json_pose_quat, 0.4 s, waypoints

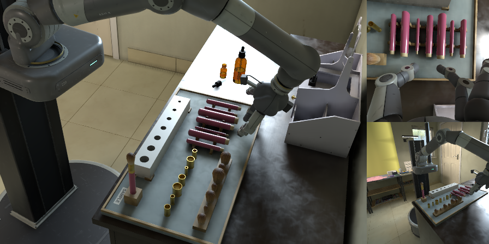R 606 247 63, -42 -2 -91, -17 98 5, 43, tips 0 -34 176, 30 125 156, 0 32 178, -30 124 157. Base. Camera 893 -697 865, -36 68 -64, 87 49 3
{"arm": {"position": [0.606, 0.247, 0.063], "rotation": [0.217, 0.087, -0.972, -0.009], "gripper": 0.043, "thumb": [0.000, -0.034, 0.176], "index": [0.030, 0.125, 0.156], "middle": [0.000, 0.032, 0.178], "ring": [-0.030, 0.124, 0.157]}, "base": [0.000, 0.000, 0.000]}

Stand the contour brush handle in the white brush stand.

{"arm": {"position": [0.599, 0.248, 0.041], "rotation": [0.218, 0.091, -0.972, -0.008], "index": [0.030, 0.125, 0.157], "ring": [-0.030, 0.125, 0.157]}}
